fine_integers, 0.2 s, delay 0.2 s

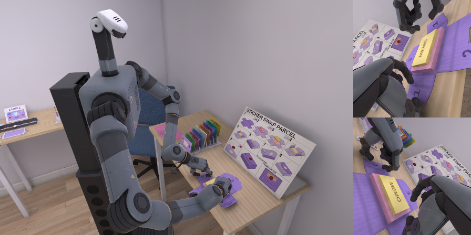R 497 -155 45, 31 20 -93, 40 86 32, 17, tips 17 23 108, 26 69 109, 6 44 75, -13 40 67. L 427 0 9, 29 20 -94, -94 27 -23, 17, tips 21 -23 109, 26 -70 109, 6 -44 75, -13 -40 67. Base. Camera 300 -827 852, 0 86 -50, 100 -3 -5
49728,-15498,4544,6615,27805,3998,1695,1743,2309,10754,2600,6923,10900,560,4384,7468,-1309,4012,6676,42698,44,917,-17050,22005,-198,1696,2079,-2337,10884,2606,-6975,10877,560,-4392,7506,-1311,-4028,6671,0,0,0

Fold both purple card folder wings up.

47772,-15279,3484,10057,27102,6558,1709,1774,2342,10766,2668,7016,10895,560,4385,7479,-1311,4012,6686,42307,666,57,-17043,21962,-195,2063,1897,-2002,10868,2598,-6990,10883,560,-4382,7461,-1312,-4032,6716,0,0,0
